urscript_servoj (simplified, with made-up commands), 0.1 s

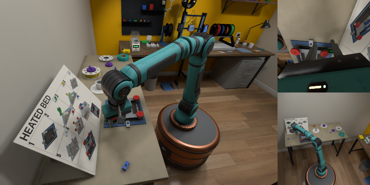R joints -49 13 86 -5 81 102, 550 537 89, 6 -7 -100, 79 61 0, 45. Camera 424 906 563, 8 -79 -61, -99 -14 6
servoj([-0.8618, 0.2272, 1.5061, -0.0955, 1.4217, 1.7887])
rq_move(151)

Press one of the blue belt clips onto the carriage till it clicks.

servoj([-0.9835, 0.2777, 1.4411, -0.1729, 1.4248, 1.6330])
